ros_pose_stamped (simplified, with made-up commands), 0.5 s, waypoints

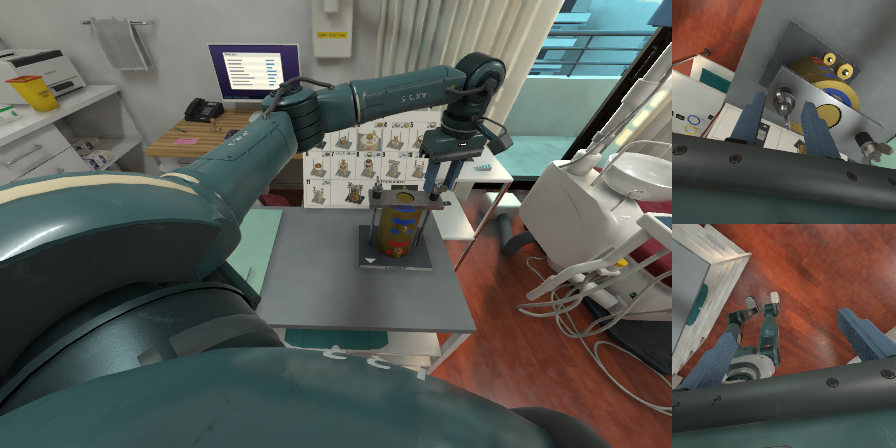R 373 -303 476, 0 0 -100, 0 -100 0, 110. L 567 180 222, 0 -1 -100, -84 55 0, 40. Base. Head 42 45. Camera 90 55 538, 52 47 -71, 67 -74 0
right_pose: {position: {x: 0.3731, y: -0.3032, z: 0.4758}, orientation: {x: 1.000, y: -0.001, z: 0.000, w: 0.000}}
right_gripper: {position: 0.1100}
left_pose: {position: {x: 0.5672, y: 0.1804, z: 0.2221}, orientation: {x: 0.476, y: -0.880, z: 0.002, w: 0.003}}
left_gripper: {position: 0.0398}
base: {forward: 0.0000, left: 0.0000, turn_left: 0.000}
head: {pan: 0.735, tilt: 0.785}

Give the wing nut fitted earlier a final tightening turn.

right_pose: {position: {x: 0.3729, y: -0.3031, z: 0.4756}, orientation: {x: 1.000, y: 0.000, z: 0.000, w: 0.000}}
left_pose: {position: {x: 0.5512, y: 0.1941, z: 0.2790}, orientation: {x: 0.503, y: -0.864, z: 0.003, w: 0.003}}
left_gripper: {position: 0.0698}
base: {forward: 0.0001, left: 0.0000, turn_left: 0.000}
